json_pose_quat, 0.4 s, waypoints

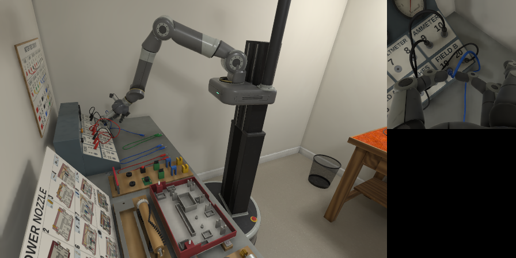R 751 -237 77, 69 -14 -71, -43 -87 -24, 14, tips 0 -20 158, 30 118 162, 0 17 159, -30 118 162. Base. Camera 570 1034 609, -26 -87 -43, -96 26 6
{"arm": {"position": [0.751, -0.237, 0.077], "rotation": [0.028, -0.889, 0.254, -0.379], "gripper": 0.014, "thumb": [0.000, -0.020, 0.158], "index": [0.030, 0.118, 0.162], "middle": [0.000, 0.017, 0.159], "ring": [-0.030, 0.118, 0.162]}, "base": [0.000, 0.000, 0.000]}

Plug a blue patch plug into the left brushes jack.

{"arm": {"position": [0.649, -0.229, 0.142], "rotation": [0.013, -0.897, 0.260, -0.357], "gripper": 0.020, "thumb": [0.000, -0.023, 0.158], "index": [0.030, 0.126, 0.156], "middle": [0.000, 0.020, 0.159], "ring": [-0.030, 0.125, 0.157]}}
